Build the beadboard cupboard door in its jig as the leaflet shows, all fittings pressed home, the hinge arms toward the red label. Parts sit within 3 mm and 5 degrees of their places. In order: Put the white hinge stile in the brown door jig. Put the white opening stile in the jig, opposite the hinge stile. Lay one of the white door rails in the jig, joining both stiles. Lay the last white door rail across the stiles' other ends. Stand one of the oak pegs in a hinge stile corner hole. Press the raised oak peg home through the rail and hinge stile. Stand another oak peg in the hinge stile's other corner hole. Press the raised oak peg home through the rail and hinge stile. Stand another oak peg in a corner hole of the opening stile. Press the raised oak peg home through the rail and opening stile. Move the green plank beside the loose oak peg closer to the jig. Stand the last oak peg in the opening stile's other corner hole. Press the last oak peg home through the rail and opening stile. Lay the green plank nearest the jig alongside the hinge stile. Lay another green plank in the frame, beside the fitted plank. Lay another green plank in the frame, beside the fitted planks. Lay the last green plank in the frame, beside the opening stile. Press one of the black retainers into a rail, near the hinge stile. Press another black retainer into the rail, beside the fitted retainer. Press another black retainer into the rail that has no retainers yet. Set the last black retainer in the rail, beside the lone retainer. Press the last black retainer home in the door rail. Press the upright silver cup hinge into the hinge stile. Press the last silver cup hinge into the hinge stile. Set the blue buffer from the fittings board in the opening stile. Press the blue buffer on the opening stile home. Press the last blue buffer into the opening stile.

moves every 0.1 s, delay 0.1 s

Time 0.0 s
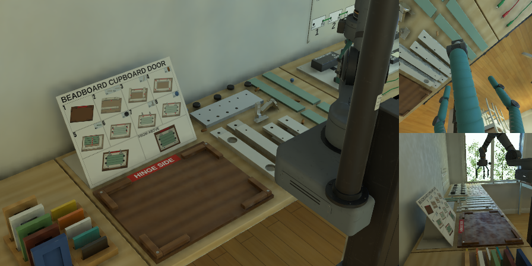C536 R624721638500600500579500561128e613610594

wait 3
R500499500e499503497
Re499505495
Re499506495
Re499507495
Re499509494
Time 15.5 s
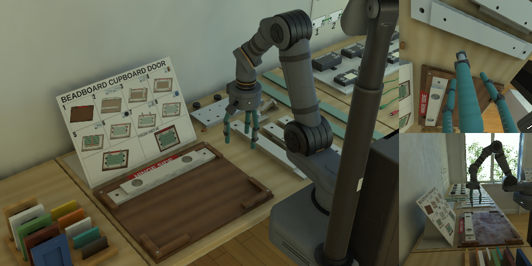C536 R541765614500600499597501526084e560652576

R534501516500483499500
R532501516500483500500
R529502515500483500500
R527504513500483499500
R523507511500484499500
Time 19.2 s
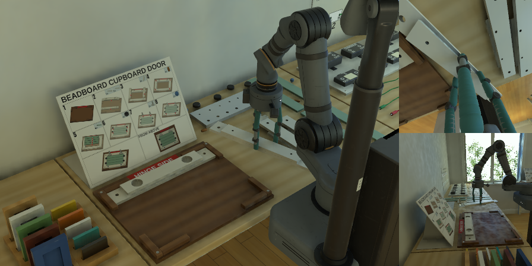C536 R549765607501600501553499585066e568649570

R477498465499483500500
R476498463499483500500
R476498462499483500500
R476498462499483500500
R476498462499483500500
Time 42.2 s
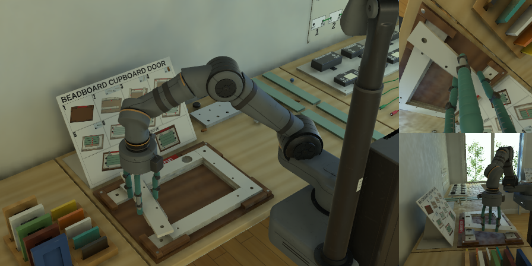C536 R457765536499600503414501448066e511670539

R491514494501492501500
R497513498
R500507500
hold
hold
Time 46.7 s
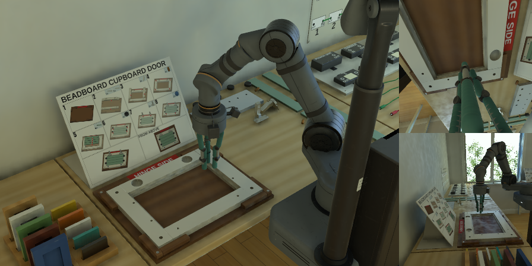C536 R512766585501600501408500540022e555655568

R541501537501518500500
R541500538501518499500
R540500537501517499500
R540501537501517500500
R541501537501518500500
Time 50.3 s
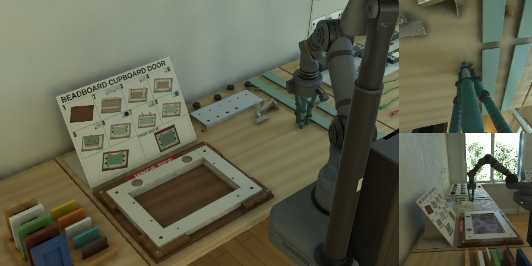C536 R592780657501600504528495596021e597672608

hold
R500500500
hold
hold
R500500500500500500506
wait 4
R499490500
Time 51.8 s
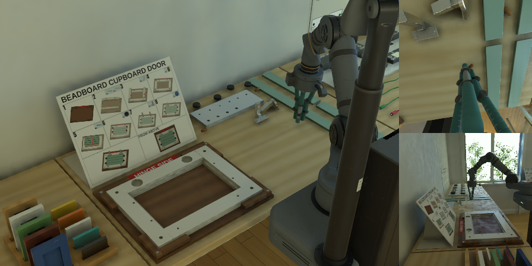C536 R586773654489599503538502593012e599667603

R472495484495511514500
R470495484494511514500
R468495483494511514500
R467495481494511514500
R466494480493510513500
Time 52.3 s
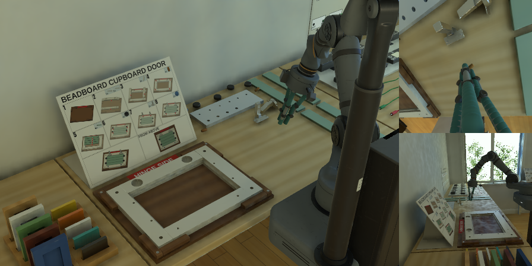C536 R569770645465594499554521581012e600665600

R466494480492510513500
R465495480492510514500
R464495480492509514500
R464495479491509513500
R463495479490509513500e498504500
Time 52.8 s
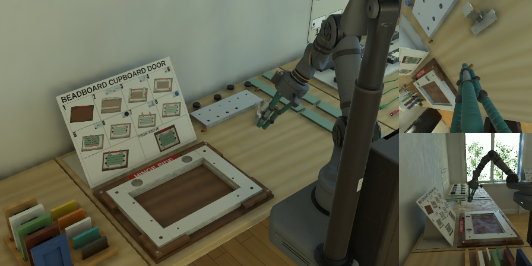C536 R550767635443582495560546566012e598664599

R463495479490508513500
R465495479489508513500
R465496480489508513500
R465496479489507513500
R466495480488507513500
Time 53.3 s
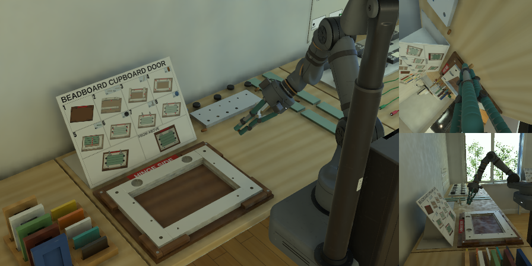C536 R530765624424564491554570546012e594667601

R467496481488507512500
R469497482488506512500
R470497482487505512500
R473497484487505512500
R474498485487504512500
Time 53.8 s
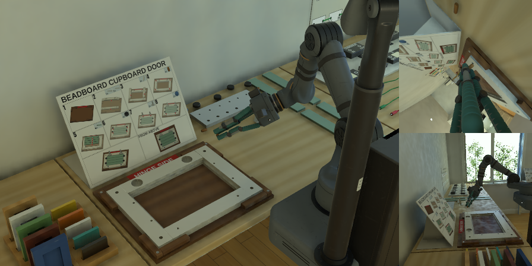C536 R512763614410541488538590519012e586675606

R476499485487504512500
R479502487488503511500
R487509492492502507500
R495514497496501503500
R499511499
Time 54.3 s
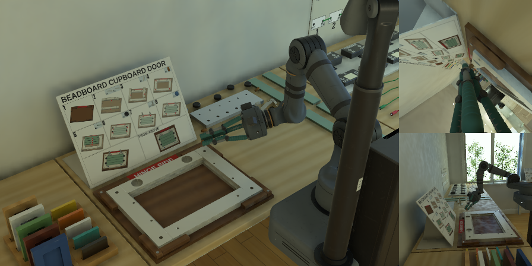C536 R504766610404526486526596504012e578688612

R500504499500500500500
hold
hold
hold
R502503500
R503506500501501500500
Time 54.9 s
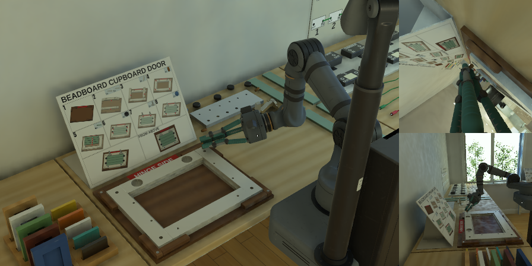C536 R504767609404526486526596504012e578690612

R503507500
R501506500
R500506500
R501506500
hold
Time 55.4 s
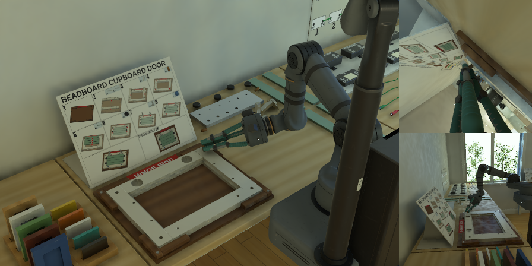C536 R505771609404526487526596504012e578693613

hold
hold
R500501500500500500510
R500501500500500500509
hold
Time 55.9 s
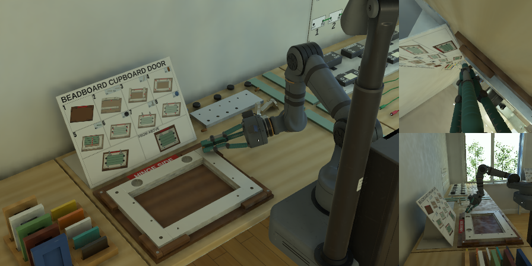C536 R505771609404526488526597504017e578693613

hold
R500496500
R500488500
R499487500501500496479
R498492499501499490500
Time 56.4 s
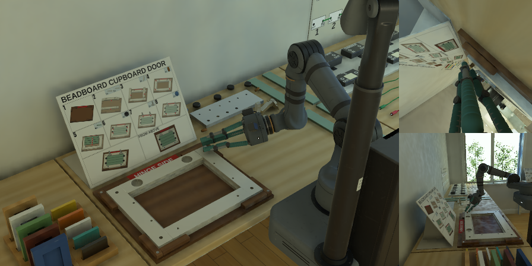C536 R505767610405528488528596505018e578688612

R498497499502499485500
R498500500503500483500
R498501500503500482500
R498501499503500481500
R499501500503501481500
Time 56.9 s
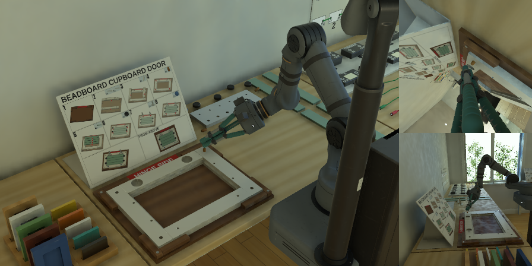C536 R504767609419557489556582508002e574670600

R499501499503500481500
R499502499503500481500
R499501500503500481500
R499501500503500481500
R499501500503500481500
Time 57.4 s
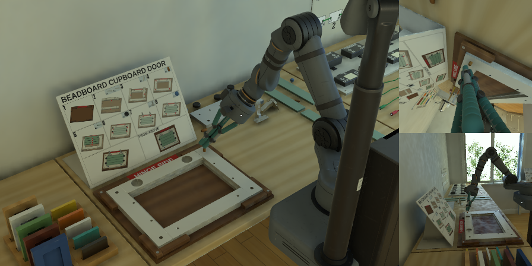C536 R504768609443582492581558511002e566659588

R499501500503500481500
R500501500503500481500
R500501500504500480500
R500501500504500480500
R501501500503500480500
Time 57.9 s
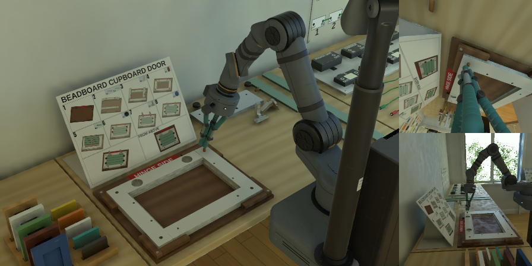C536 R503767609474596496595527513002e552656580

R502501500503500480500
R502501500503500483500
R502501500502500488500
R502501500502500492500
hold
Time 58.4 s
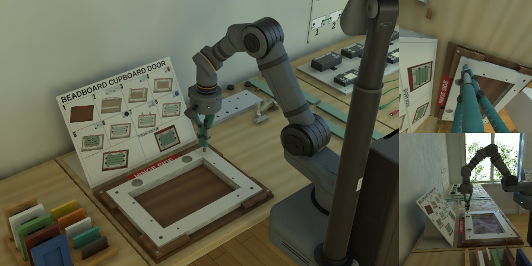C536 R504767609500600500599500514002e539659577

R500500500500500499500
hold
hold
R501506499
R501510499499500500500
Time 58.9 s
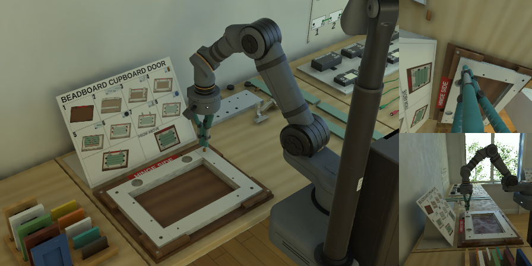C536 R504768609500600500599500514002e539659577

R500511500
R500510500
R500509500
R501510500
R501513500
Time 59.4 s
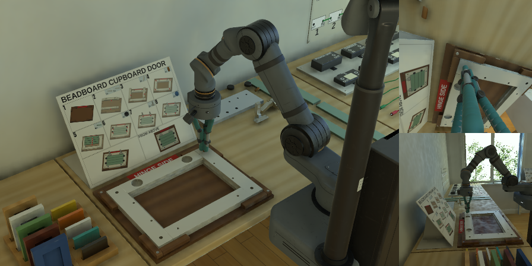C536 R504772609499600499599501514002e537661579

R501515500
R501512500
hold
hold
R501505500
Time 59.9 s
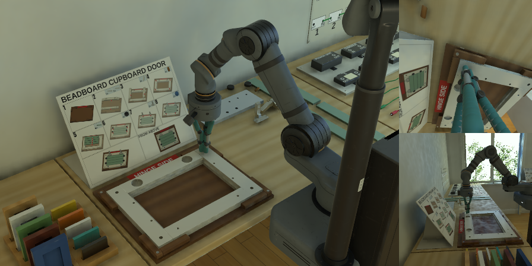C536 R504773609499600500599501513002e537661579

R501498500
R501489500
R501480501500500500520
R503477505500499501500
R506479513499498502500
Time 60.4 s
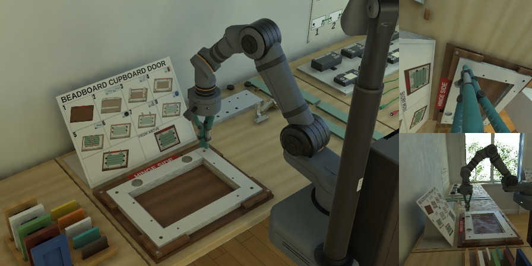C536 R504766610499600499599501514010e540659577

R511482526497496504500
R516485537496494506500
R516489543496493507500
R511494544496492509500
R502503542496491511500
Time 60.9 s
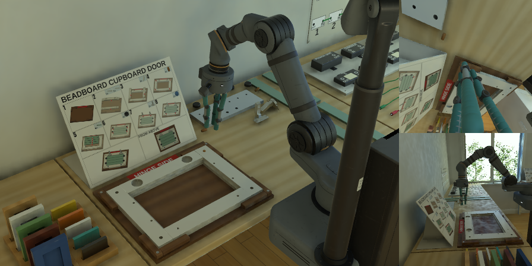C536 R512759631486599491595516526022e550662590

R496510539496490512500
R490517533496489513500
R487520528497490514500
R487522524498491513500
R489522519498492511500
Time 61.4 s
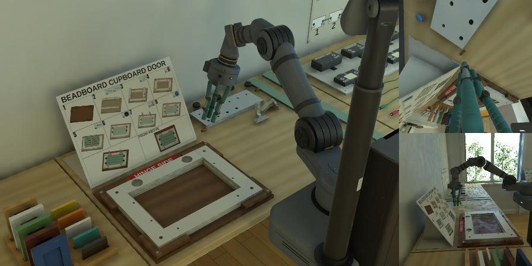C536 R507767646468593481584537540022e554681609

R491520510499495508500
R493517502
R496509499
hold
hold
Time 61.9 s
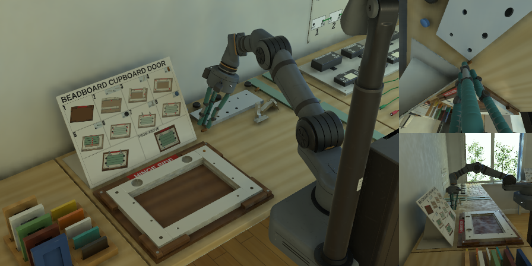C536 R504774648463590479579543544022e554688613

R500500500
R499501500
R498506499
R496512498
R495513498
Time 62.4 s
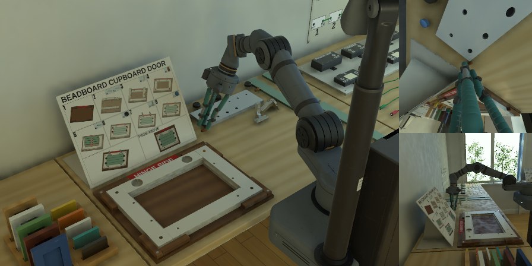C536 R503776648463590479579543543022e553689613

R496511498501500500500
R498507498
hold
hold
hold
R499501500500500500487
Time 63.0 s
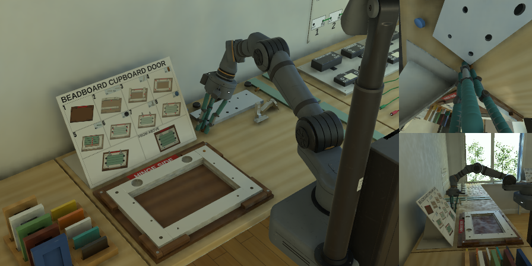C536 R502779648463591480579542544022e553689613

hold
hold
hold
hold
hold
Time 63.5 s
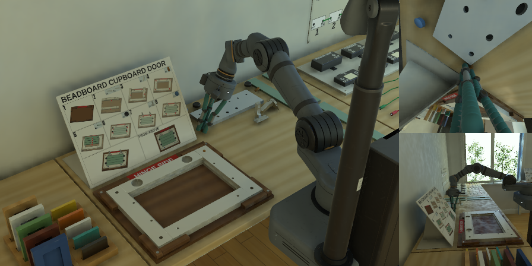C536 R502779648463591480579542544012e552690613

hold
R500500500500500500506
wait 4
R500491500
R502481498500501500500
R512480491500505500500
R522485482500509499500
R532490474500511499500
